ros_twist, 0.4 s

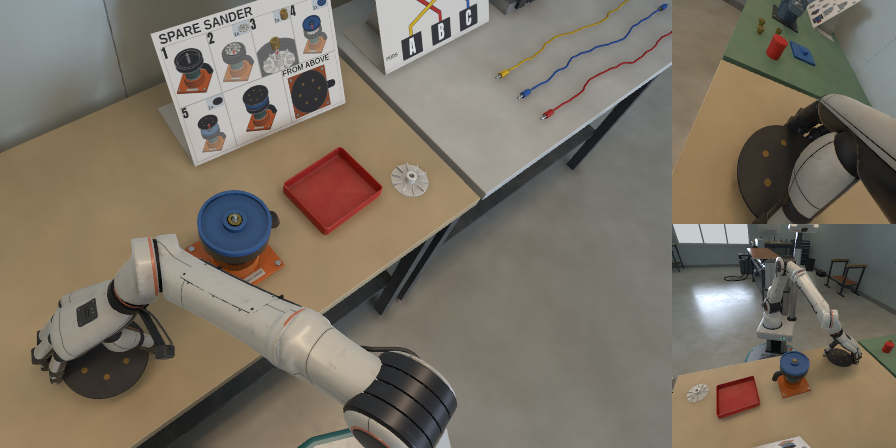R 441 480 56, -4 -3 -100, -6 100 -2, 136, tips 22 -19 173, 30 146 177, 6 143 178, -18 140 172, -39 139 150. Camera 96 302 1093, 45 -25 -86, -24 -96 15

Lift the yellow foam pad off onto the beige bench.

twist: {linear: {x: 0.000, y: 0.002, z: -0.063}, angular: {x: -0.01, y: 0.07, z: 0.00}}
gripper: {position: 0.127}
thumb: {thumb_x: 0.000, thumb_y: 0.000, thumb_z: 0.000}
index: {index_x: 0.000, index_y: 0.000, index_z: 0.000}
middle: {middle_x: 0.000, middle_y: 0.000, middle_z: 0.000}
ring: {ring_x: 0.000, ring_y: 0.000, ring_z: 0.000}
little: {little_x: 0.000, little_y: 0.000, little_z: 0.000}
